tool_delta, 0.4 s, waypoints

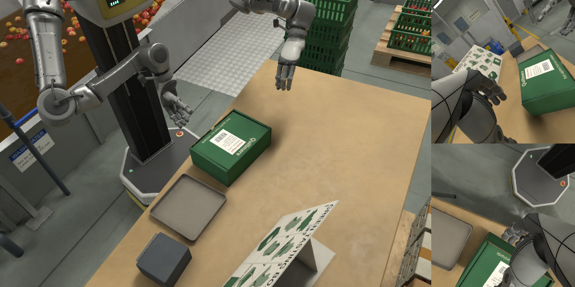R -188 806 836, 60 53 -60, -38 85 38, 96, tips 10 -5 134, 25 107 136, 6 107 135, -12 107 131. L 173 779 968, -5 99 -13, 37 14 92, 70, tips 12 -8 134, 25 -94 135, 7 -94 135, -11 -94 132. Base. Camera 1812, -7 75 66, 100 10 0

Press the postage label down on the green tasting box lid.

R500500500500500500499t500500500i500500500m500500500r500500500 L587392557479500509500t500500500i500500500m500499500r500500500 B500500500
